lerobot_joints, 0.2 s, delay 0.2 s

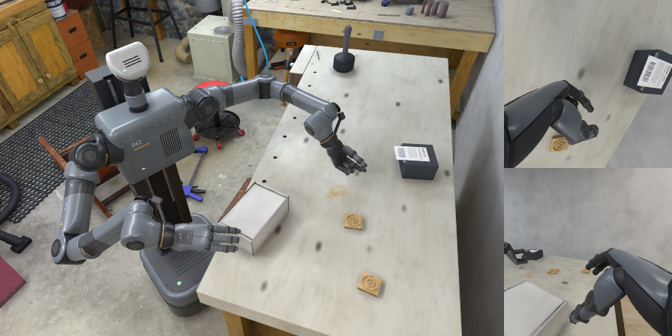R joints 37 43 -16 118 74 -58 32, 581 -36 188, -1 68 -73, 83 42 38, 84, tips 17 -4 124, 28 97 125, 6 97 124, -17 97 121. L joints -1 83 7 94 -116 55 10, 605 531 95, 98 16 -15, 18 -18 97, 14, tips 17 -25 123, 25 -67 125, 6 -44 75, -13 -40 67. Torso joints 573. Base. Camera 1115 -275 984, -60 40 -70, 61 79 -6
{"right_j1.pos": 36.9, "right_j2.pos": 42.9, "right_j3.pos": -16.0, "right_j4.pos": 118.1, "right_j5.pos": 73.9, "right_j6.pos": -58.3, "right_j7.pos": 31.8, "right_grip.pos": 88, "right_thumb_x.pos": 16.9, "right_thumb_y.pos": -4.0, "right_thumb_z.pos": 123.9, "right_index_x.pos": 28.1, "right_index_y.pos": 96.6, "right_index_z.pos": 124.7, "right_middle_x.pos": 5.6, "right_middle_y.pos": 96.6, "right_middle_z.pos": 124.4, "right_ring_x.pos": -17.1, "right_ring_y.pos": 97.1, "right_ring_z.pos": 121.1, "left_j1.pos": -0.8, "left_j2.pos": 83.1, "left_j3.pos": 7.3, "left_j4.pos": 94.0, "left_j5.pos": -115.6, "left_j6.pos": 55.3, "left_j7.pos": 10.2, "left_grip.pos": 14, "left_thumb_x.pos": 16.9, "left_thumb_y.pos": -25.4, "left_thumb_z.pos": 123.4, "left_index_x.pos": 25.4, "left_index_y.pos": -67.2, "left_index_z.pos": 124.7, "left_middle_x.pos": 5.6, "left_middle_y.pos": -43.7, "left_middle_z.pos": 75.0, "left_ring_x.pos": -13.1, "left_ring_y.pos": -40.2, "left_ring_z.pos": 67.1, "t1.pos": 572.9, "forward.pos": 0.0, "left.pos": 0.0, "turn_left.pos": 0.0}

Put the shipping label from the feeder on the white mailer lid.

{"right_j1.pos": 36.9, "right_j2.pos": 42.9, "right_j3.pos": -16.0, "right_j4.pos": 118.1, "right_j5.pos": 73.9, "right_j6.pos": -58.4, "right_j7.pos": 31.9, "right_grip.pos": 88, "right_thumb_x.pos": 17.0, "right_thumb_y.pos": -3.9, "right_thumb_z.pos": 124.0, "right_index_x.pos": 27.8, "right_index_y.pos": 96.9, "right_index_z.pos": 124.7, "right_middle_x.pos": 5.6, "right_middle_y.pos": 96.6, "right_middle_z.pos": 124.4, "right_ring_x.pos": -17.2, "right_ring_y.pos": 97.1, "right_ring_z.pos": 121.3, "left_j1.pos": 4.9, "left_j2.pos": 80.5, "left_j3.pos": 5.9, "left_j4.pos": 86.3, "left_j5.pos": -119.7, "left_j6.pos": 62.1, "left_j7.pos": 31.6, "left_grip.pos": 14, "left_thumb_x.pos": 16.7, "left_thumb_y.pos": -25.0, "left_thumb_z.pos": 123.6, "left_index_x.pos": 25.2, "left_index_y.pos": -67.4, "left_index_z.pos": 124.7, "left_middle_x.pos": 5.6, "left_middle_y.pos": -43.7, "left_middle_z.pos": 75.6, "left_ring_x.pos": -12.9, "left_ring_y.pos": -40.4, "left_ring_z.pos": 66.5, "t1.pos": 572.9, "forward.pos": -0.1, "left.pos": 0.0, "turn_left.pos": 0.0}
